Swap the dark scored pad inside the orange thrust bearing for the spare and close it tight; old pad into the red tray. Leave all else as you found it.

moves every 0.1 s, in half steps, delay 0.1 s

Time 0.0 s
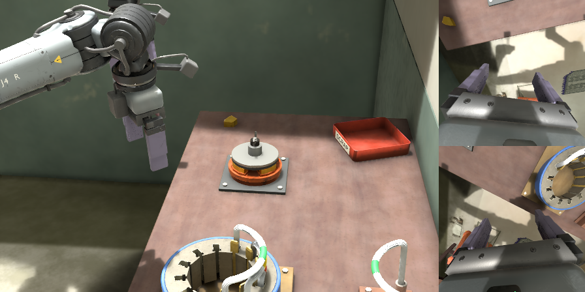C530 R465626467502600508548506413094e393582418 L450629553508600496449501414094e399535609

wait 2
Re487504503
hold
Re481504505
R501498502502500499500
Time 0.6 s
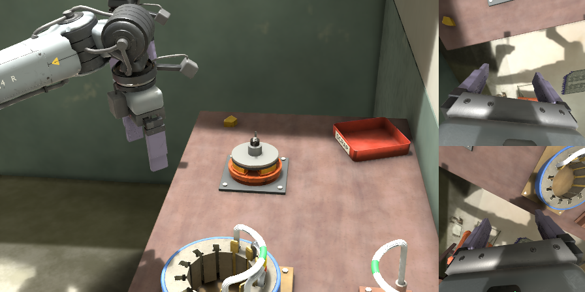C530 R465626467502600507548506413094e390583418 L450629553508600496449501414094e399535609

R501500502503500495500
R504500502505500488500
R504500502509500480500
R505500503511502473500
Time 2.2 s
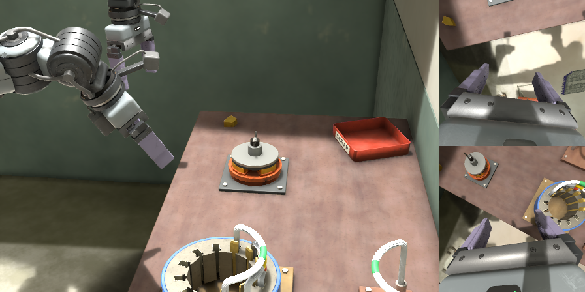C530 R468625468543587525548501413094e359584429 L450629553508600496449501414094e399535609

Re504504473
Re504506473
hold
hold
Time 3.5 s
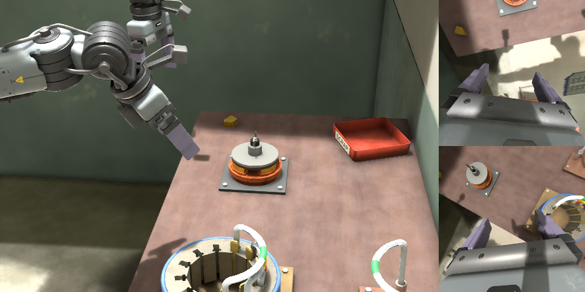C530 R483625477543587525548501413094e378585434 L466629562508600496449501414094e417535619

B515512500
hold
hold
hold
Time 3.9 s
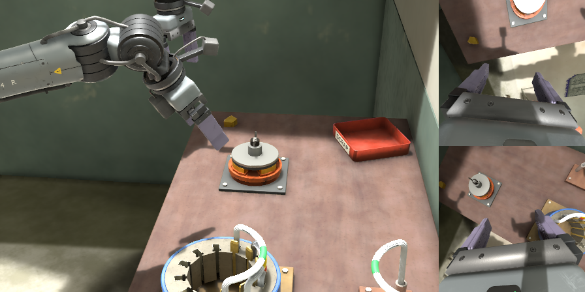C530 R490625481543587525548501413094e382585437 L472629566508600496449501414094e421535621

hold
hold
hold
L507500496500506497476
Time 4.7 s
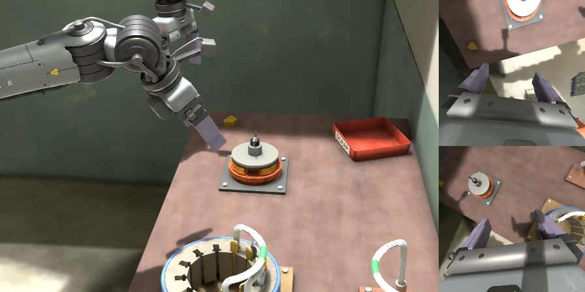C530 R489625481543587525548501413094e382585437 L477629562513599497438505422082e423540619

L564504461509548480500
L567506458512550480500
L567510458514550479500
L567514458515550477500
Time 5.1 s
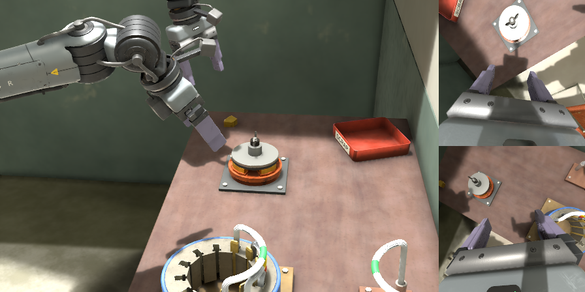C530 R489625481543587525548501413094e382585437 L491630553527596497416522450070e427548613

L567518458516550479500
L567522458519548479500
L565524460519546479500e538508480
L552522468517536483500e547492488
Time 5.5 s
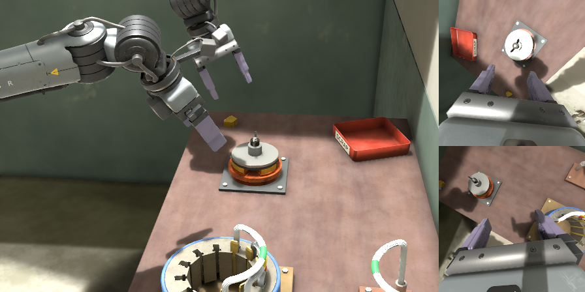C530 R489625481543587525548501413094e382584437 L506635544541591498409540488070e434553607

L539516478513526487500e556476493
L529514482510522490500e564464496
L523510487506516492500e556464496
L515508493505510496500e539476494
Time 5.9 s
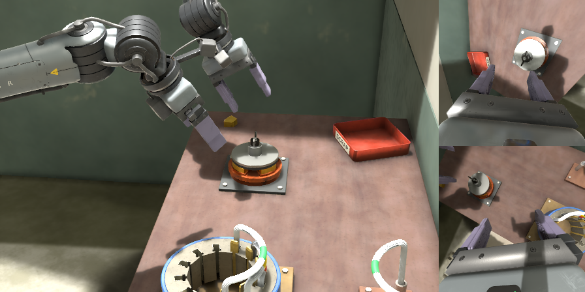C530 R489625481543587525548501413094e382585437 L515639539549587497413549511070e446547605

L506504498502506499500e519486498
L500502500
L498500501500500500500
hold
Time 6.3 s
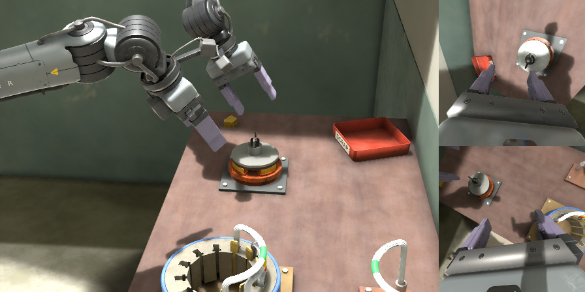C530 R489625481543587525548501413094e382584437 L516639538550587497414550515070e449545605

hold
hold
R500498500e502508496 Le501504502
Re505514493
Re506518492 Le499510506
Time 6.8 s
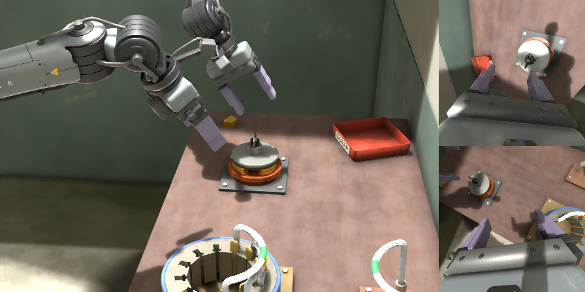C530 R489625481543587525549501413094e382586436 L516639538550587497414550514070e449546605

Re508520491 Le499510506
Re510524487 L500498500e499512506
Re511528486 Le501514507
Re516532485 Le501518507
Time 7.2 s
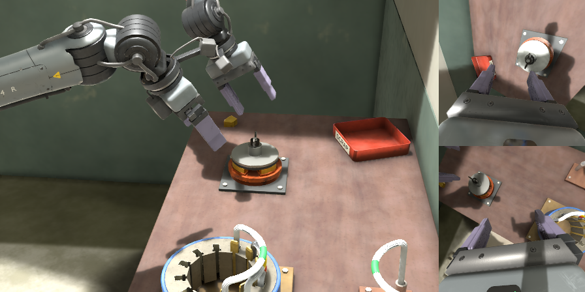C530 R489625481543587525548501413094e384591433 L516639538550587497414550514070e449548607

Re519534482 Le501520507
Re522536479 Le502520506
Re525538477 Le502522506
Re527540476 Le502526506
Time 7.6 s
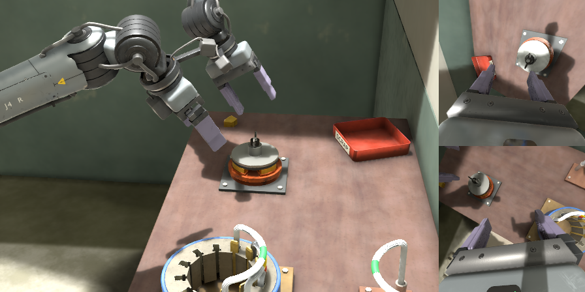C530 R489625481543587525548501413094e389599429 L516639538550587497414550514070e449553608

R500498500e531540475 Le504528505
Re534540475 Le504528505
Re532538476 Le505528503
Re532538479 Le507526502
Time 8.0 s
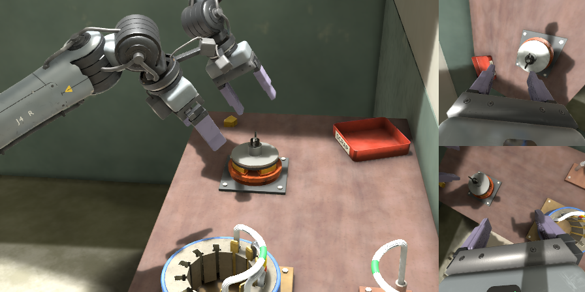C530 R489624481543587525548501412094e396608423 L516639538550587497414550514070e450559610

Re533536481 Le507528502
Re533536483 Le508528501
Re534536485 Le510530500
Re534536488 Le510530500
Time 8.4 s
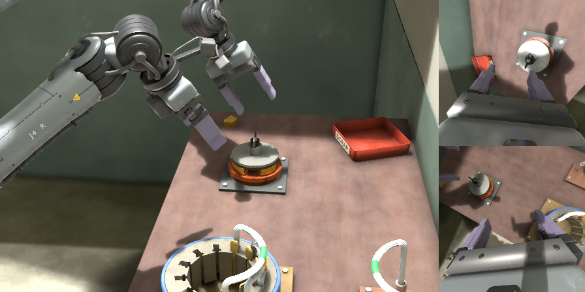C530 R489624481543587525548501413094e403616419 L516639538550587497414550514070e451565610

Re534534491 Le510530500
Re532532492 Le512530498
Re532532495 Le512528498
R500502500e530532496 Le513528497
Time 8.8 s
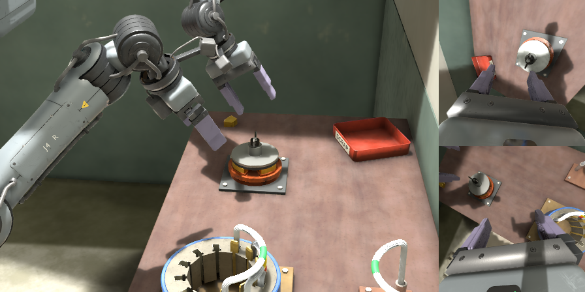C530 R489624481543587525548501413094e411624417 L516639538550587497414550514070e453572610

Re530532499 Le513528497
Re531532500 Le512528495
Re531532503 Le512530495
Re525526503 Le512524495
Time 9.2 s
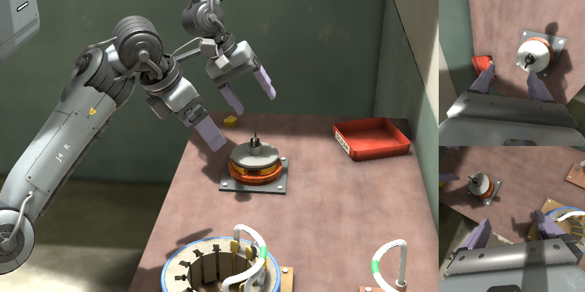C530 R489625481543587525548501413094e417631417 L516639538550587497415550514070e456578609

Re521520504 Le510518497
Re515516503 Le507514496
R500502500e513514503 L500502500e506512498
Re510512502 Le506508498
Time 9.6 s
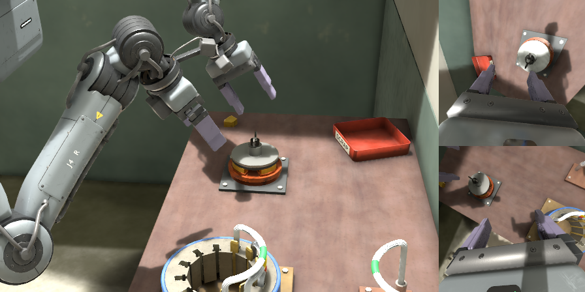C530 R489624481543587525549501413094e421635417 L516639538550587497414550514070e458581609

L500502500
hold
hold
hold
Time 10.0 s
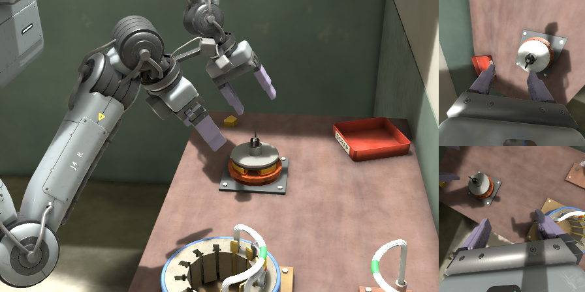C530 R489624481543587525549501413094e422636418 L516639538550587497414550514070e458582609

L499508498499498506476e513486494
L499516498499496514500e524474491
L500524497500492526500e539464478
L496534495499488537500e547460469
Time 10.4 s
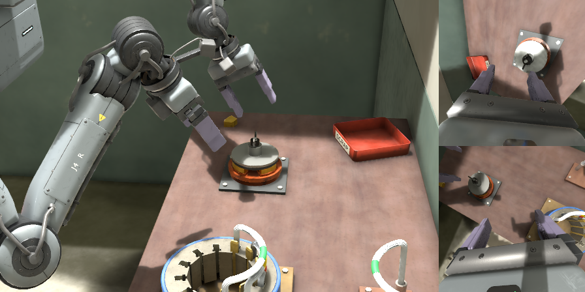C530 R489625481543587525548501413094e423636418 L515643538540592498409540511067e463577607

L496538495499486542500e548464464
L495540497500486544500e545472460
L493542495499486540500e540482460
L495546494499488534500e532492463
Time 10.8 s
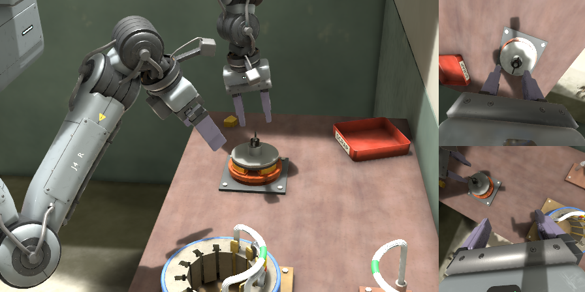C530 R490625481543587525548501413094e423636418 L515652537509600500400509501046e473571598

L496548498501494520500e523500471
L500544500e510500487
L498534501e505500493
L500522500500500500460e502496499
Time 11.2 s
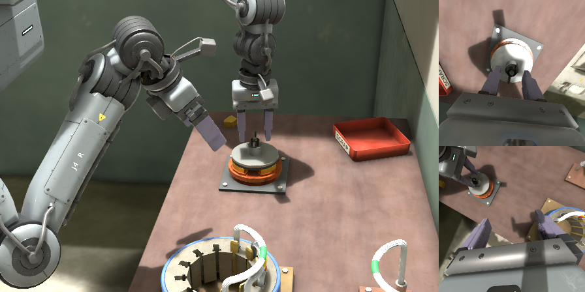C530 R489625481543587525548501413094e422636418 L514661537500600501400500498046e476570594

L502510499500500500460
L502502499499500498460
L498500501500500500460
hold
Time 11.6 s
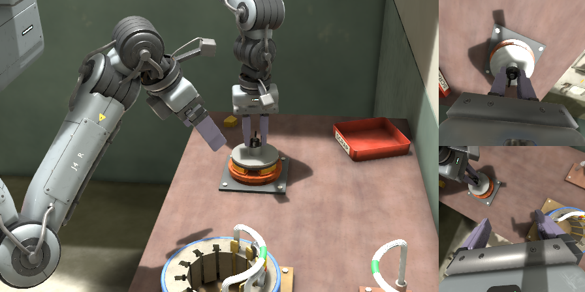C530 R489625481543587525549501413094e422636418 L514662536500600500400500498019e477570594

hold
hold
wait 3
L500500500500484500500e501488502
L500500500500464500500e506472498
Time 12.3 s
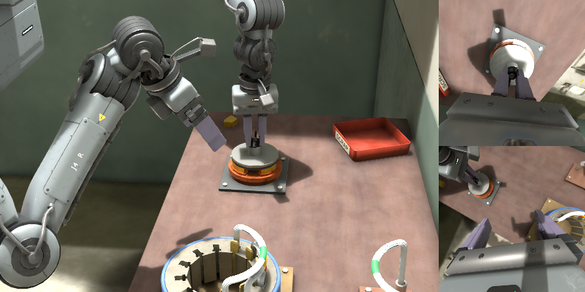C530 R489625481543587525548501413094e423636418 L514662536500600500400500493018e477569594

L500500500500446500500
L500500500500430500500e500498500
L500500500500416500500
L500500500500410500500e502496499
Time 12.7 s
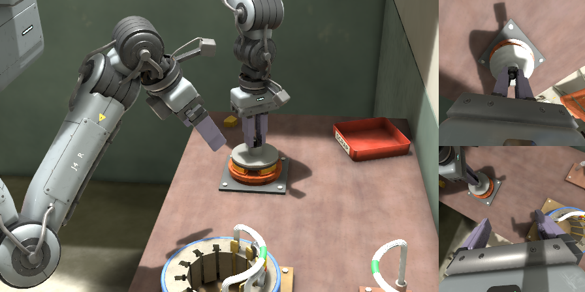C530 R489625481543587525549501413094e422636418 L514662536500600500417500444018e477568593

L500500500500410500500e503490497
L500502500500416500500
L500502500500434500500
L500502500500454500540
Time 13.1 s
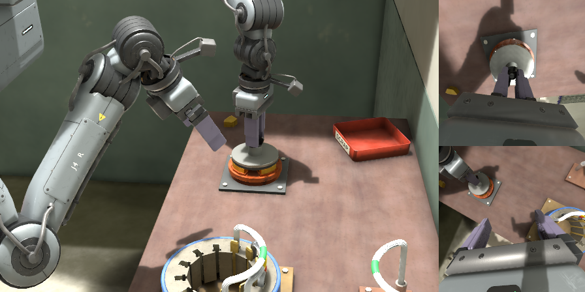C530 R489625481543587525549501413094e422636418 L514662536500600500465500406018e477567593

L500502500500474500540
L500502500500492500540
L500502500500500500540
L500502500500500500539
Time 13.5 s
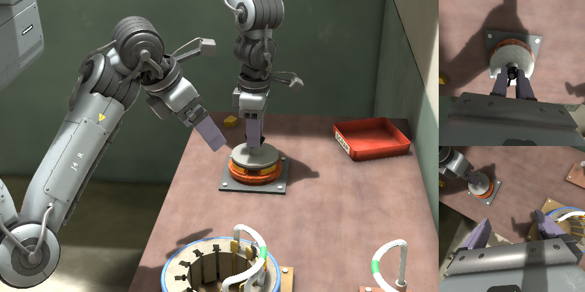C530 R489625481543587525548501413094e422636418 L514662536500600500476500403036e477568594

L500500500
hold
L500500500500502500500
hold
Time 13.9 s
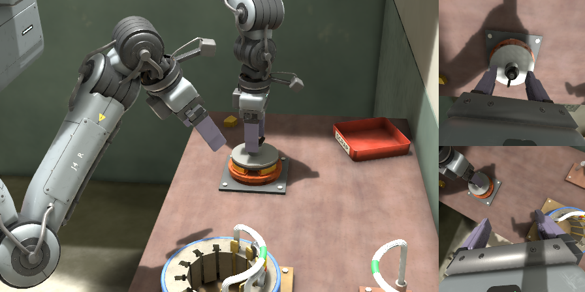C530 R489625481543587525548501413094e422636418 L514662536500600500475500403060e477568594

hold
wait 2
L525498518500484500500
L546498537500470500500
L538498546500466500500
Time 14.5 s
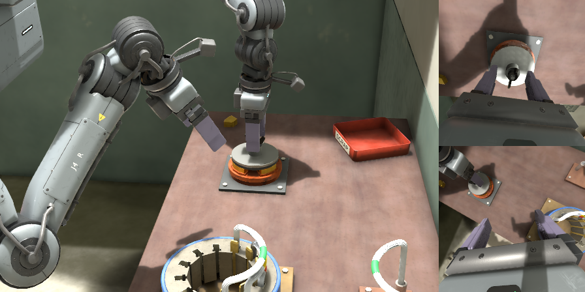C530 R489625481543587525548501413094e422636418 L518662539500600500483500401060e477568594

L512500547500466500500
L479500543500464500500
L455500537502464499500
L437500515502466499500
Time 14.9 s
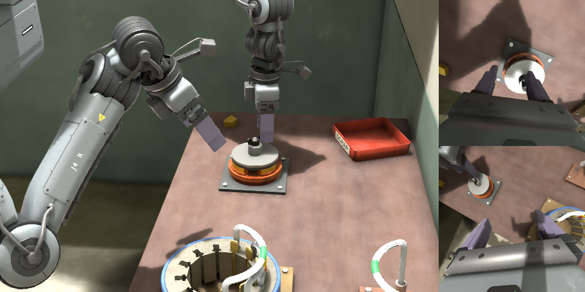C530 R490625481543587525549501413094e422636418 L518662549500600500511500401060e471568601

L429502489500468500500e479498522
L441502466500466503500
L462500451500466503500e516498485
L492498449500466500500e527492473
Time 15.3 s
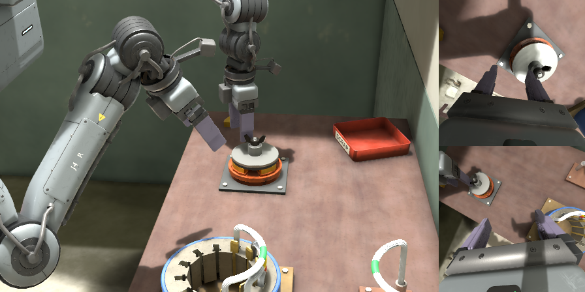C530 R489625481543587525548501413094e422636418 L505662545500600500537500407060e470568602

L517498458500466500500e529496469
L538498480500466500500e523498474
L547500503500466500500
L540498527500466500500
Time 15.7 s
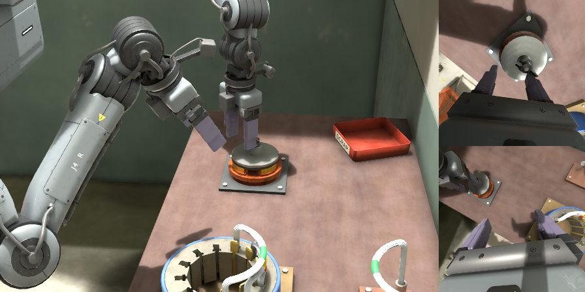C530 R489625481543587525548501413094e422636418 L509662538500600500560500420060e475567597

L524498542500466500500
L497500544500466500500
L471502534500466500500
L454500510500466500500
